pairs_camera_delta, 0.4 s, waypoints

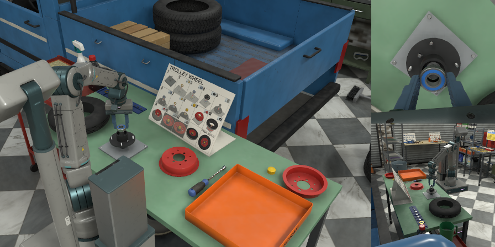R -284 8 1618, -1 82 57, -100 3 -6, 41. Base. Camera 1939, 1 -82 -57

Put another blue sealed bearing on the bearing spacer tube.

position x=+0 y=+6 z=+4 rotation rx=+0.1 ry=-0.1 rz=-0.2 grip=-5 | base forward=+0 left=+0 turn_left=+0.0
